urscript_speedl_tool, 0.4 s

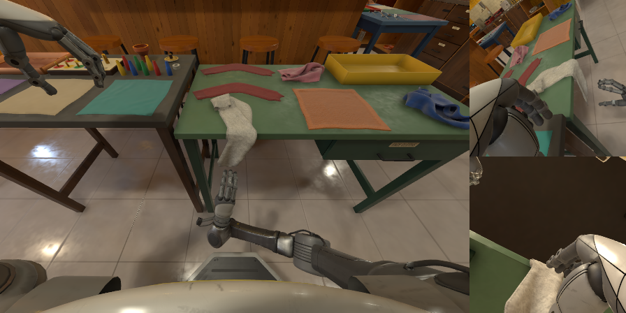R -39 520 326, 7 -28 96, 23 -93 -29, 104, tips 9 -10 133, 25 111 135, 6 113 136, -11 113 131. L -341 156 331, 0 100 0, -87 0 -50, 69, tips 12 -8 134, 25 -94 135, 7 -93 135, -11 -94 131. Base. Head 0 50. Camera 1156, 0 77 64, 100 0 0

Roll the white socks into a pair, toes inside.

speedl(in_tool([0.007, -0.001, 0.014, -0.15, 0.01, 0.02]), a=5) # right
rq_move(1) # right
set_thumb([0.000, 0.000, 0.000]) # right
set_index([0.000, 0.000, 0.000]) # right
set_middle([0.000, 0.000, 0.000]) # right
set_ring([0.000, 0.000, 0.000]) # right
speedl(in_tool([0.000, 0.000, 0.000, 0.00, 0.00, 0.00]), a=5) # left
rq_move(85) # left
set_thumb([0.000, 0.000, 0.000]) # left
set_index([0.000, 0.000, 0.000]) # left
set_middle([0.000, 0.000, 0.000]) # left
set_ring([0.000, 0.000, 0.000]) # left
set_base([0.000, 0.000, 0.000])
set_head([0.00, 0.00])
